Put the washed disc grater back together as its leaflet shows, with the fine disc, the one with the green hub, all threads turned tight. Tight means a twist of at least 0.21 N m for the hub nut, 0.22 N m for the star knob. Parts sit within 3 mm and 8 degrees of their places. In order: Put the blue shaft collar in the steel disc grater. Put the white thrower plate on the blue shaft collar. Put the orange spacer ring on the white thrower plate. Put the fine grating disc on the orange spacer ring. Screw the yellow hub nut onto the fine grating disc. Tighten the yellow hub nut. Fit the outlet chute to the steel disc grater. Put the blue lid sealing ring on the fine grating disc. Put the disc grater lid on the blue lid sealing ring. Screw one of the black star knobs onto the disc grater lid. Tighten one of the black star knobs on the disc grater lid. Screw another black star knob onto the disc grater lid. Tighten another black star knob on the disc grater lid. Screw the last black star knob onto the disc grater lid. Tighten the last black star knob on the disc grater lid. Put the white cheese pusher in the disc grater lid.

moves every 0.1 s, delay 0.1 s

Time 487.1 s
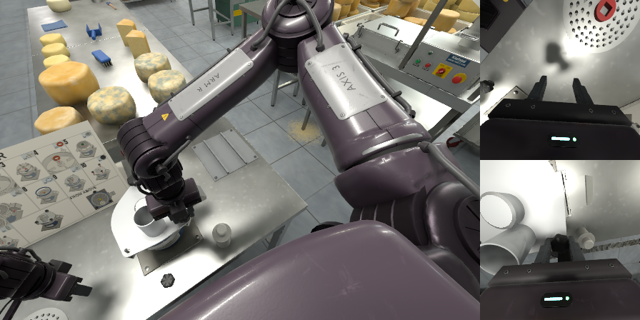C552 R465636305500600500597500525033e524532334 L396661266500600500402500517052e378556203

R501500499500557500500
R501500499500557500500e502513504
R501500499499557500500
R501500499499556500500e501502501
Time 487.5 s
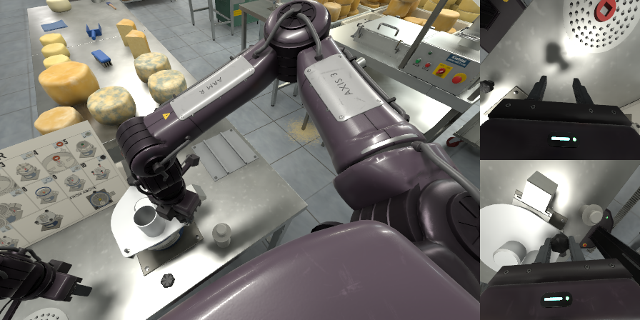C552 R465636305500600500582500443033e525538336 L396661266500600500402500517052e378556203

R501500499500556500500e499499500
R501500499500557500500e499501500
R501500499500557500500e501500501
R501500499500556500500e502503502
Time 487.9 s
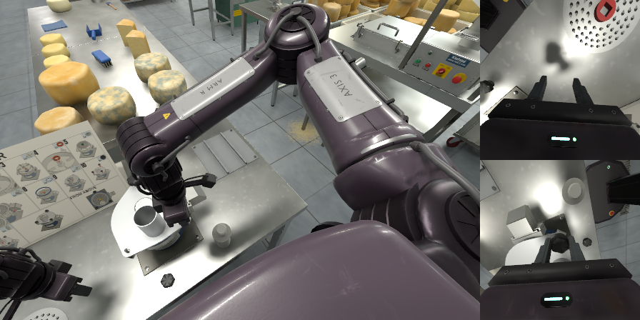C552 R465636305500600500511500401033e525538336 L396661266500600500402500517052e378556203

R501500500500557500500
R501500500500553500514e502511503
R501500500500533501500
R501500500500512501500
